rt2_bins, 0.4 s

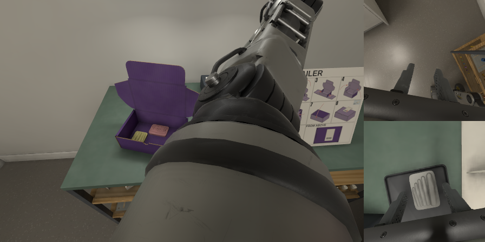R 7 -746 41, -27 -20 -94, -59 81 0, 69. L 506 323 142, 26 -8 -96, -28 -96 1, 40. Base. Head -69 46. Camera 69 -75 511, 25 -65 -72, -93 -36 0

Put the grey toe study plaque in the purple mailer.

0 125 125 113 131 125 128 94 128 128 128 128 128 128 162 128 128 128 128 128
